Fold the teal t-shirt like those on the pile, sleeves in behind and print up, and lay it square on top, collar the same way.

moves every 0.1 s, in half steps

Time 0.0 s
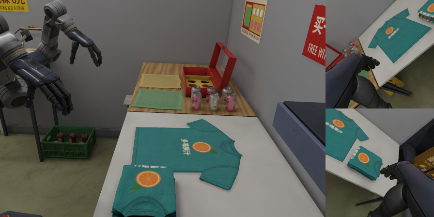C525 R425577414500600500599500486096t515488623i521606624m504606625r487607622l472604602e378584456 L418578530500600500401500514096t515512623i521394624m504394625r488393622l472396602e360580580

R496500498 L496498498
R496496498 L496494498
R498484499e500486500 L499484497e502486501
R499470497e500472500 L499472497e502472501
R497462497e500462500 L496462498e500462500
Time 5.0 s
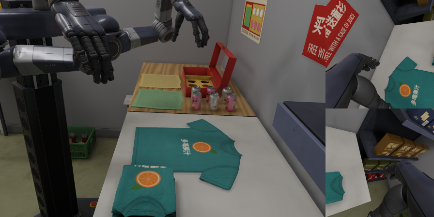C525 R463542388500600500574500433096t515488623i521606624m504606625r487607622l472604602e447550449 L523543487499600500426499567096t515512623i521394624m504394625r488393622l472396602e503545562

hold
hold
hold
R498502504500498500500t500504501i500496501m500496500r500496500l500497502 L503508503500504500500t500496501i500504501m500504500r500504500l500503502e491502511
R501508509500494500500t500512501i500488501m500488500r500488500l500491505e496498520 L514520508500506500500t500489501i500512501m500512500r500512500l500509505e481506525
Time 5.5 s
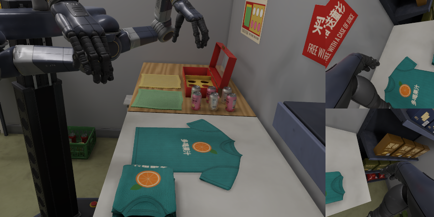C525 R463542388500600500575500433096t515491624i521602625m504604625r488604622l472603603e448550450 L524545488499600500427500569096t515510624i521397625m504396625r488396622l472397603e502545563

R500512515500492500500i500487501m500488500r500488500e494496530 L522532514501510498500t500489501i500513501m500512500r500512500e470506535
R500514522500490500500t500512500i500489500m500488500r500489500l501491504e493498532 L527542518501514498500t500487500i500511500m500512500r500512500l501509504e478522528
R501518524500486500500t500512500i500489500m500488500r500488500l501490503e492500536 L535552521501516498500t500488500i500511500m500512500r500512500l501510503e490548518
R504522528500484500500t500513500i500489500m500488500r500488500l500490502e492504536 L541562521502518496500t500488500i500511500m500512500r500512500l500510502e494562508
R505522530500484500500t500506500i500499500m500499500r500494500l500495501e488504538 L544566520502520496500t500495500i500502500m500501500r500506500l500506501e493564506
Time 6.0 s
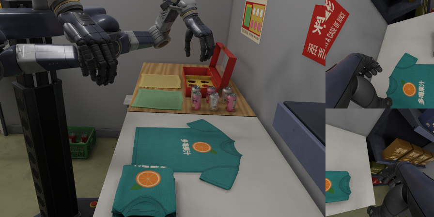C525 R464547395500600500582500443057t515511624i521583626m504584625r488584622l472586609e445549459 L534559493501600501438500579058t515490624i521417626m504417625r488417622l473414609e497554569

R505524530500484500500t501518498i500493499m500496499r500495500l500495500e489506537 L543566522501520498500t501482498i500507499m500504499r500505500l500505500e493562506
R503522529500484500500t500501500i500499500m500499500l500497500e487504536 L540564523502520496500t499500500i500501500m500501500l500503500e493558501
R501522529501484498500t501514498i500490499m500493499e489506532 L539564521502520496500t500487498i500509499m500507499r500502500e495564496
R503522529501484498500t499494500i500499500m500497500e488510528 L537566520502518496500t500505500i500500501m500503500e498560488
R505522530500484500500i500501500e487506531 L536568517501518498500t500504500i500499500e495552491
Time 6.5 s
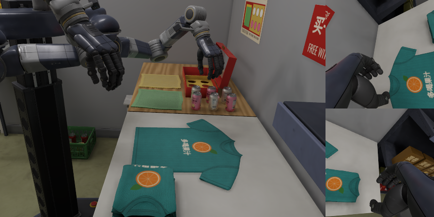C525 R466554404500600500590500457044t515519624i521577625m504580625r488580622l472583609e442551468 L547578499503600502454500589045t515481624i521422626m504421625r488420622l472418609e496571569

R503524529500484500500t499492501e485506531 L535566515501518498500t500507501i500497500e495542491
R502524531500482500500e487510527 L534566516502518496500e496538490
R503522529500482500500e486506529 L532566516502516496500e495534491
R503522529500484500500e484504528 L531566513501516498500e496530490
R503522529500484500500e486508524 L531566513501516498500e499528487
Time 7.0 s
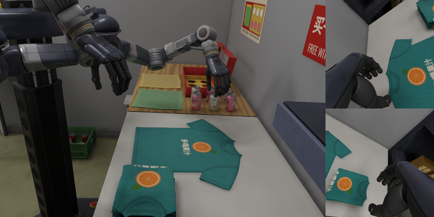C525 R468561412500600500596500472051t514514624i521580625m504580625r488580622l472583609e438553477 L557597503505600502470500595051t515486624i521420625m504420625r488420622l472418609e494582567

R505522530500484500500e482504527 L531568513500516496500e499528487
R505522530500484500500e483504525 L529568514502516496500
R503522529500484500500 L529566514501516498500
R503524529500484500500 L528568512501514498500
R503524529501484498500 L528568510501514498500
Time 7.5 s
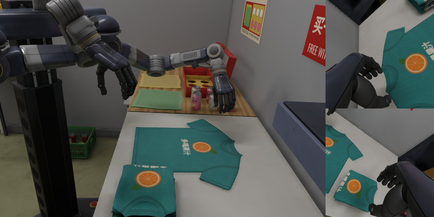C525 R470568420500600500599500487051t514514624i521580625m504580625r488580622l472583609e434555483 L566617506507600501484500599051t515486624i521420625m504420625r488420622l472418609e495588562

R503522529501482498500 L527568509499514497500
R503522529500484500500 L524566510499514497500e508510480
R502520527500486500500 L520558508501512498500e512502481
R502516522500488500500 L517548507501510498500
R500510515500492500500 L509536504501506498500
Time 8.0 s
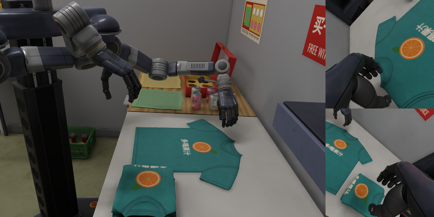C525 R472573428500600500600500501051t514514624i521580625m504580625r488580622l472583609e431559487 L573634509508600500496500600051t515486624i521420625m504420625r488420622l472418609e498591556

R500506511502494501500 L506522502501504498500
R498504506 L502510501
hold
hold
R496498498
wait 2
R496498498
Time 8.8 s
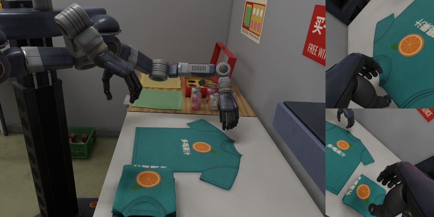C525 R472574429499600500600501503051t514514624i521580625m504580625r488580622l472583609e430560488 L573636509508600500497500600051t515486624i521420625m504420625r488420622l472418609e499592555

R494498500 L496494500
R494498500
hold
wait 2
R500496500499500497500
R504492500500500496500
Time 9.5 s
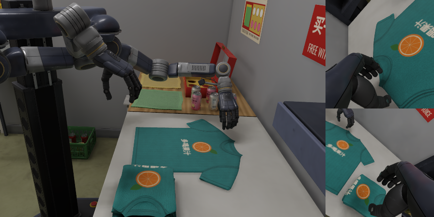C525 R472573429500600500600500503051t514514624i521580625m504580625r488580622l472583609e430560488 L573636509508600500497500600051t515486624i521420625m504420625r488420622l472418609e498592555

R509484499499500491500e504506495
R516476498498502488500e509514489
R524468499497502486500e510514487
R531460504499500482500e511516483
R534452508498500478500e512520481
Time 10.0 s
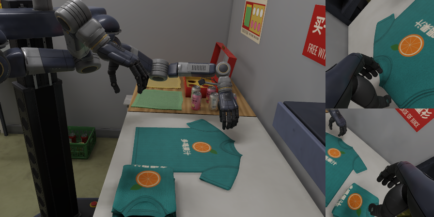C525 R479566429512599499599488502051t514514624i521580625m504580625r488580622l472583609e433562484 L573636509509600500497500600051t515486624i521420625m504420625r488420622l472418609e498591555

R534450512498498478500e516528476
R537446520499494476500e519532471
R540444530499492476500e518534468
R537446541498488478500e515532465
R532454552500484480500e514536460
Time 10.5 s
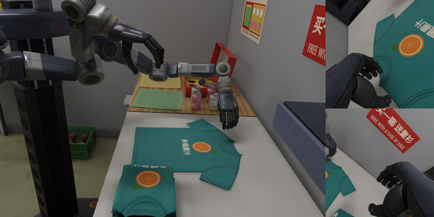C525 R491551436533594498594467509051t514514624i521580625m504580625r488580622l472583609e437570476 L573636509509600500497500600051t515486624i521420625m504420625r488420622l472418609e498592555

R530464562500482485500e515540454
R526476572500478489500e514540452
R522492583502474494500e510542450
R516510591502470501500e509540447
R508528596501468509500e506540444
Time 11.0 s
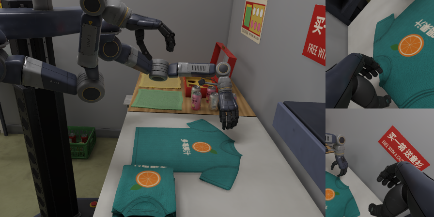C525 R499547457539592506587461530051t515514624i521580625m504580625r488580622l472583609e441581463 L573636509509600500497500600051t515486624i521420625m504420625r488420622l472418609e498592555

R500544600499464513500e502538442
R493558601494460515500e500534444
R487568599488456514500e500530444
R484572595485452511500e500522448
R482572590482450506500e500514452
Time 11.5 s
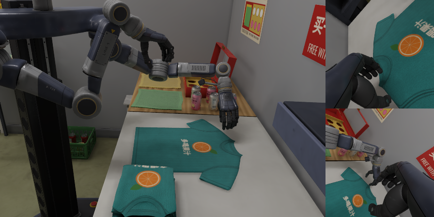C525 R497564485523597509573477564051t515514624i521580625m504580625r488580622l472583609e441589447 L573636509508600500497500600051t515486624i521420625m504420625r488420622l472418609e498592555

R482572584480448502500e501506455
R482574575481448499500e502502460
R481578566484450498500e501500461
R479582556487452499500e500498463
R478586547490456502500e501496466
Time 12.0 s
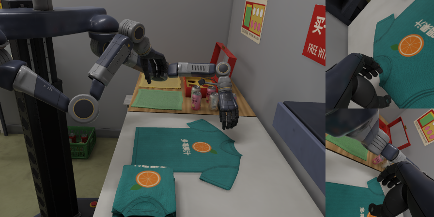C525 R493586504518598501535493593051t515514624i521580625m504580625r488580622l472583609e441590436 L573636509509600500497500600051t515486624i521420625m504420625r488420622l472418609e498592555

R478588536491462505500e500496468
R479586524495468507500e500494468
R480584516497472507500e500494470
R482582508499478508500e498496473
R483578499499482508500e497496475
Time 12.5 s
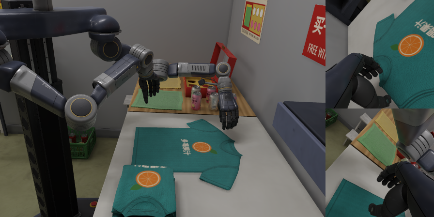C525 R487611511511599500507500600051t515514624i521580625m504580625r488580622l472583609e441589427 L573636509509600500497500600051t515486624i521420625m504420625r488420622l472418609e498592555

R485574494499486508500e498494478
R488566493501490509500e500494480
R491558490501494507500e498496484
R492552488500496506500e497496486
R493544486500498504500e500496489
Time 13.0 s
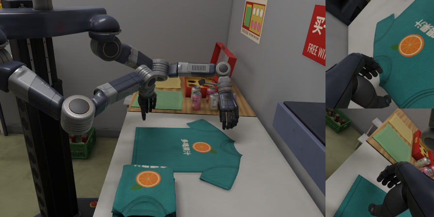C525 R484629508503600500498500600051t515514624i521580625m504580625r488580622l472583609e440587422 L573636509509600500497500600051t515486624i521420625m504420625r488420622l472418609e498592555

R495536487500498504500e499498491
R494528489e500498494
R495518491e500498496
R495510496500500500500e500500500
R496504498e501500503
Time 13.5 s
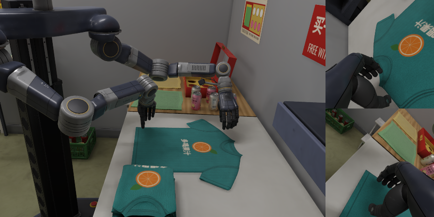C525 R484636506500600500497500600051t515514624i521580625m504580625r488580622l472583609e440587419 L573636509509600500497500600051t515486624i521420625m504420625r488420622l472418609e498592555

hold
hold
R497506501 L498506499
R496514500 L498514499
R494522500 L498522499499500502500
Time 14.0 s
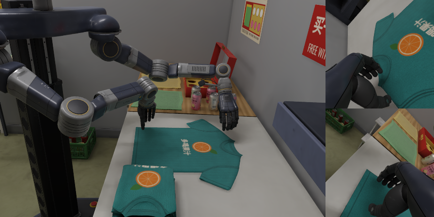C525 R484638506500600500497500600051t515514624i521580625m504580625r488580622l472583609e439588420 L573638509508600500497500600051t515486624i521420625m504420625r488420622l472418609e498592555

R494526500 L497524501500500504500
R495526502 L497526501
R495526502502500501500 L497526501499500502500
R494526500 L498526499498500504500
R494526500500500500500 L498526499
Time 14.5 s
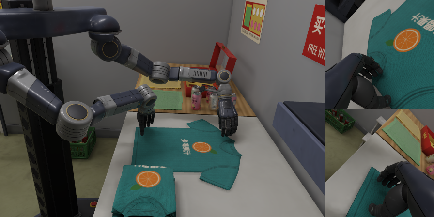C525 R483646506500600501497499600051t515514624i521580625m504580625r488580622l472583609e438592421 L574646509505600500497500600051t515486624i521420625m504420625r488420622l472418609e499594552

R496522500 L497522501501500503500
R496516500 L497516501
R497508501 L498506499
hold
hold
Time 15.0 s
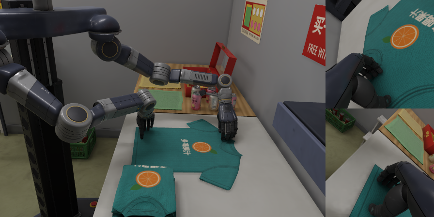C525 R482650506500600500497500600051t515514624i521580625m504580625r488580622l472583609e437594422 L574650509504600500497500600051t515486624i521420625m504420625r488420622l472418609e500595550

hold
R496500498 L497500501
R496502498
R498504499 L496500498
R498506499 L496502498
R496506500
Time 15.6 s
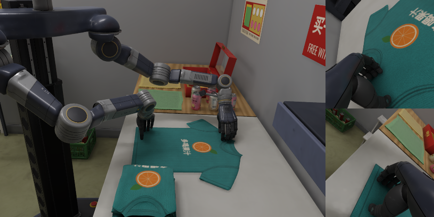C525 R482651506500600500497500600051t515514624i521580625m504580625r488580622l472583609e437594422 L574650509504600500497500600051t515486624i521420625m504420625r488420622l472418609e500595550

R496506500
Rt501500500 L497502501
Rm500500501
Rt501501500 L498504499
Rm500501501
hold
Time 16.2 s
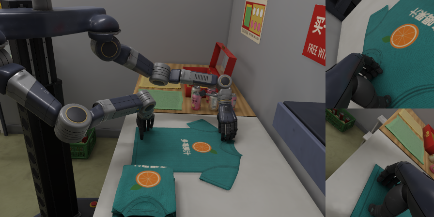C525 R482651506500600501497499600051t514513624i521580625m504579625r488580622l472583609e437594422 L574651509504600500497500600051t515487624i521421625m504421625r488420622l472418609e500595549

hold
Rt501505500i500495500m500495500r500495500l500496500 Lt500494500i500505501m500504501r500505500l500504500
L497502501i500505500
Ri500495500m500495500r500495500l500496500 Li500505500m500505500r500505500l500504500
Rt500505500i500495500m500495500r500495500l500495500 Lt500496500i500506500m500506500r500505500l500505500
Ri500495500m500495500r500495500 Lt500496500r500505500
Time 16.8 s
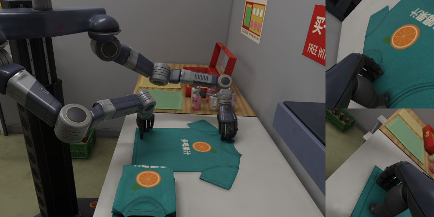C525 R482651506500600500497500600042t515516624i521573625m504573625r488573622l472576609e437594422 L574650509504600500497501600039t515481625i521426626m504427625r488427622l472424609e500595549

Rt500505500i500495500m500495500r500495500l500495500 Lt500496500i500505500m500505500r500505500l500505500
Rt500505500i500495500m500495500r500495500l500495500 Lt500496500i500506500m500506500r500505500l500505500
Rt501505500i500495500m500495500r500495500l500495500 Lt500495500i500506500m500506500r500505500l500505500
Rt501505500i500495500m500495500r500495500l500495500 Lt500495500i500506500m500506500r500505500l500505500
Rt501506500i500495500m500495500r500495500l500495500 Lt500495500i500507500m500506500r500505500l500505500
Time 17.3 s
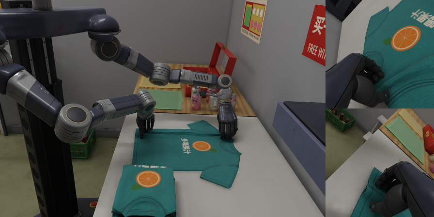C525 R482651506500600500497500600031t515520625i521566625m504565625r488565622l472568609e437594422 L574650509504600500497501600025t516475625i521433626m504435626r488435622l472432609e500595549

Rt501506500i500495500m500495500r500495500l500494500 Lt499495500i500507500m500506500r500505500l500505500
Rt500506500i500495500m500495500r500495500l500494500 Lt499495500i500507500m500506500r500505500l500506500
Rt500507500i500495500m500495500r500494500l501494500 Lt500494499i500507499m500506499r500505500l500506500
Rt500507500i500495500m500495500r500494500l501494500 Lt500494499i500507499m500506499r500505500l500506500
R498506499t501508500i500495500m500495500r500494500l500494500 Lt500495500i500507500m500506500r500505500l500506500
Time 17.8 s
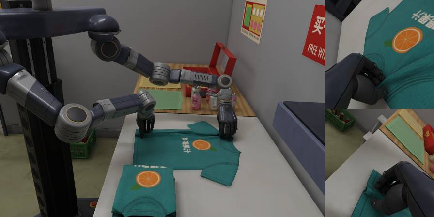C525 R482650506500600500497500600017t514526625i521558625m504558625r488556622l473559609e437594422 L574650509504600500497500600009t515467624i521443625m504444625r488443622l472441609e500595549

Rt501508500i500495500m500495500r500494500l500495500 Li500505500m500505500r500505500l500506500
R496506500t500509499i500495500m500495500r500494500l500494500 Lt500495500i500506500m500505500r500505500l501506500
R496506500t500509499i500494500m500494500r500494499l500494500 Lt500494500i500507499m500506500r500506500l501506500
Rt501509499i500494499m500494499r500495499l500494500 Lt500493499i500508498m500506499r500506500l500505500
Rt501508499i500493498m500494499 Lm500505499
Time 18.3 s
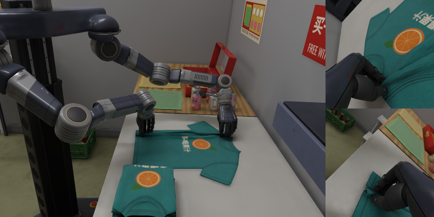C525 R482650506500600500497500600003t514532625i521551626m504550626r487548621l472550610e437594422 L574650509504600500497500600002t515466626i521449626m504450626r488451622l472450610e500595549

Rt501511497m500497499 L497504503t501480494i499511496m500506497
Rt503527490i499487495m501494497 Lt503466485i498518492m501510494
Rt505540481i497479490m501490494 Lt505456475i497525487m502513492
Rt506543477i497477488m501488493 L497502501t505456476
Rt506543477m501487493
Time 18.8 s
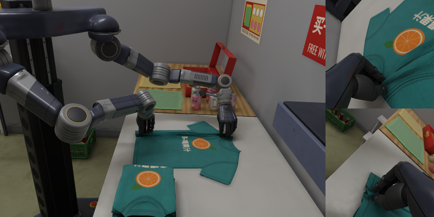C525 R482650506500600500497500600000t514535625i521549625m505550626r487547621l472549610e437594422 L574650509504600500497500600000t515464625i521448626m502451626r488452622l472451610e500595550

Ri496477488 L497504501r500501500
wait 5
R496508500
hold
hold
hold
R494506498
hold
hold
L498502499
R496508500
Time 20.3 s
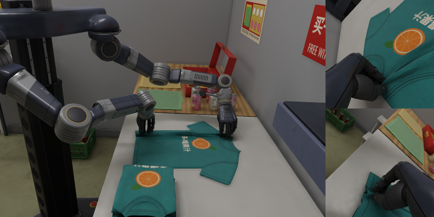C525 R483650506500600501497499600000t515535625i522549625m507551626r487547621l472549610e437594422 L574650509504600500497500600000t515464625i521448626m502451626r488453622l472451610e500595549

L497504501
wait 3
R494502498 L497498501
R494498498 L498494499
R494490498 L498486499
R494480498499500502500 L498478499
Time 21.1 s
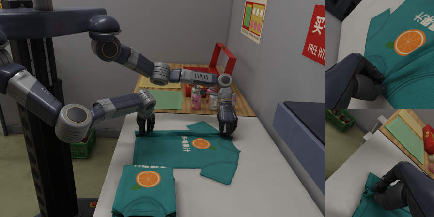C525 R482649506500600500497500600000t515535625i522549625m507551626r487547621l472549610e437594421 L574649509503600500497500600000t515464625i521448626m502451626r488453622l472451610e500595550

R495474496 L497472497
R497474497 L497472497
R497474497 L498472495
R496474494 L498474495
R498472490 L499472491
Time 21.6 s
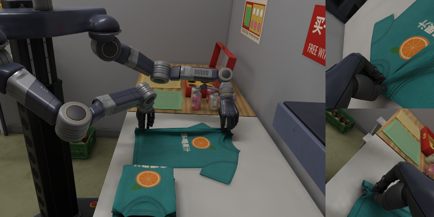C525 R482642505499600500497500600000t515535625i522549625m507551626r487547621l472549610e437592420 L574642508504600500497500600000t515464625i521448626m502451626r488453622l472451610e500593551

R496470488 L498470488
R498470484 L498468484499500497500
R497470481e504482484 L499468482
R495474485 L499472487
R496480488 L498480488501500498500
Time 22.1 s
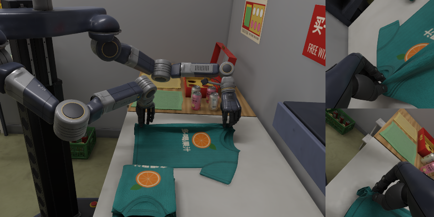C525 R482634501499600500497500600000t515535625i522549625m507551626r487547621l472549610e438588415 L574634504505600500497500600000t515464625i521448626m502451626r488453622l472451610e501591551

L499490493
hold
L497498501
hold
hold
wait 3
